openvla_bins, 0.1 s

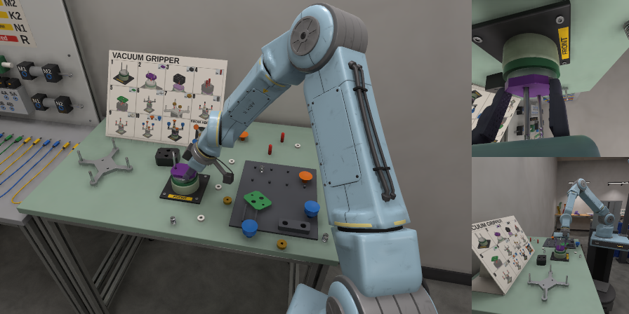R -134 49 856, -53 60 60, -18 62 -77, 52. Base. Camera 651, 2 -78 -62

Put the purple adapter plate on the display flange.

128 128 128 128 127 129 235 128 128 128
